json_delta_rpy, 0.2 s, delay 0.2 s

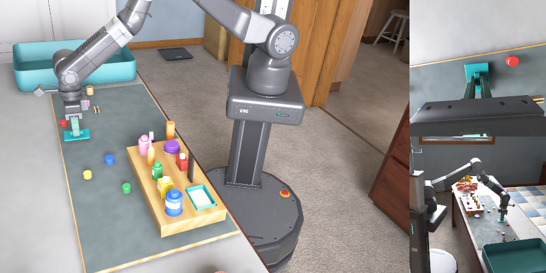R 297 -603 743, 0 0 -100, -91 -41 -1, 11. Base. Camera 1246 -162 1400, -83 -3 -55, -8 99 8

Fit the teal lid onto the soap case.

{"arm": {"position": {"x": 1.6, "y": 2.7, "z": 30.6}, "rotation": {"roll": 0.1, "pitch": 0.0, "yaw": 2.4}, "grip": 0.00}}
